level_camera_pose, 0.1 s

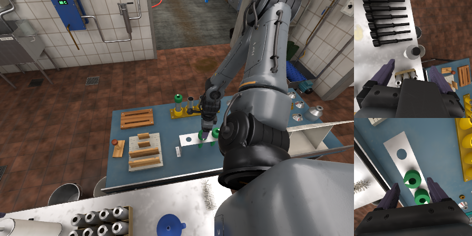R 145 713 446, 0 100 0, 8 0 100, 72. L -503 509 -10, -38 91 19, 20 -12 97, 94. Base. Head -83 54. Camera 934, 0 80 59, 100 0 0
R536678362500600500508500600072 L374627248462591519520488597094 B500500500 E500500

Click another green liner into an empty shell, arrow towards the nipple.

R537679361500600500508500600072
